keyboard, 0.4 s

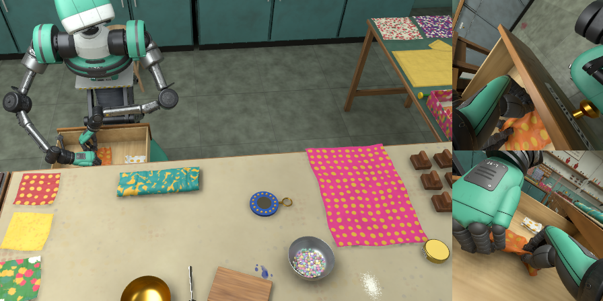R -596 1546 1275, 25 94 22, 95 -29 15, 0, tips 15 39 125, 22 52 126, 4 48 126, -13 47 121, -28 49 109. L -631 1546 1371, 22 97 -14, 97 -20 13, 0, tips 14 -38 126, 22 -50 125, 4 -48 126, -13 -47 121, -28 -49 109. Base. Camera 2270, 1 75 66, 100 -1 0

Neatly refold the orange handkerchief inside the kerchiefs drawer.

R> a7 r1 s2 k1 e1 j2 z23 thumb -1 -26 4 index 1 24 3 middle -1 22 2 ring 1 16 0 little 0 19 1 L> a6 w1 i1 e1 j1 z22 thumb 0 26 3 index 0 -22 3 middle 0 -22 2 ring 1 -15 0 little 0 -15 0
